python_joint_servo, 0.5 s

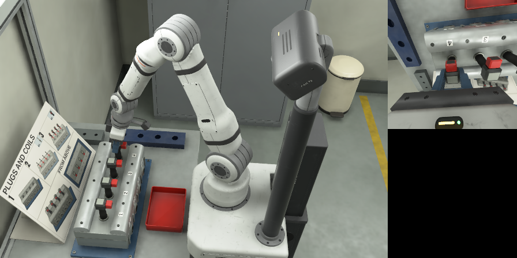R joints 27 22 131 19 17 -44, 450 -172 183, 21 0 -98, 1 100 0, 32. Torso joints 605. Base. Camera 131 856 1341, 3 -70 -71, -100 -7 2
arm.servo_j([0.464, 0.378, 2.292, 0.331, 0.292, -0.762])
arm.gripper.move(0.032)
torso.move(0.605)
base.move(0.000, 0.000, 0.000)

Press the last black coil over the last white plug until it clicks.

arm.servo_j([0.462, 0.391, 2.295, 0.348, 0.277, -0.778])
arm.gripper.move(0.044)
